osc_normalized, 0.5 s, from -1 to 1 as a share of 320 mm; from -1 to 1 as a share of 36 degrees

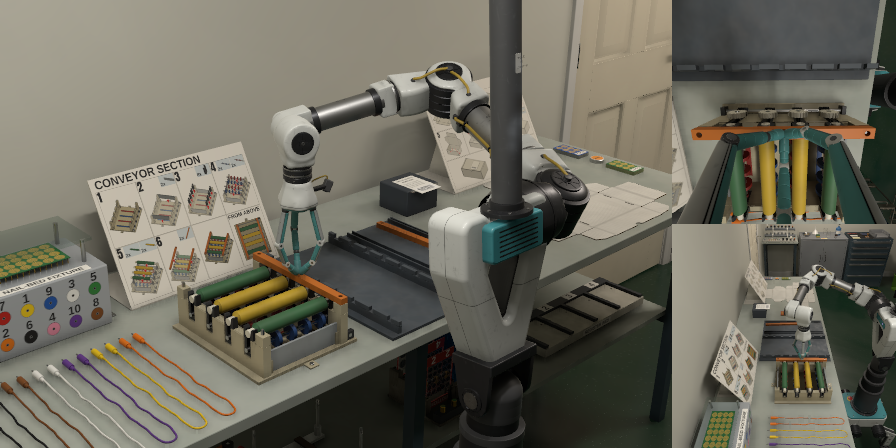R 500 54 124, 0 0 -100, -86 51 0, 0, tips 0 -5 199, 5 3 199, -5 3 199. Base. Camera -959 1253 1033, 69 -61 -39, -66 -75 1

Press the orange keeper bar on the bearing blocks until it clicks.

[-0.004, -0.002, -0.059, 0.000, 0.000, 0.000, 0.16, 0.000, 0.105, -0.062, -0.124, -0.074, -0.095, 0.124, -0.074, -0.094, 0.000, 0.000, 0.000]
